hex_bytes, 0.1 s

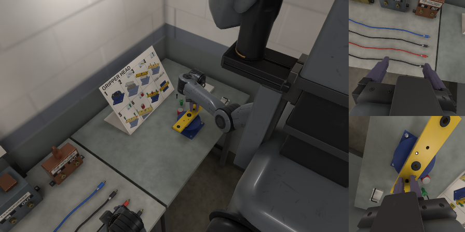R 103 1008 923, 0 100 0, -100 0 -5, 20. L -217 861 286, -46 82 33, 58 0 81, 94. Base. Camera 1116, 0 76 65, 100 0 0

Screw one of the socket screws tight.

8068058047FE7FD75CCAB800800800800800800000800800800
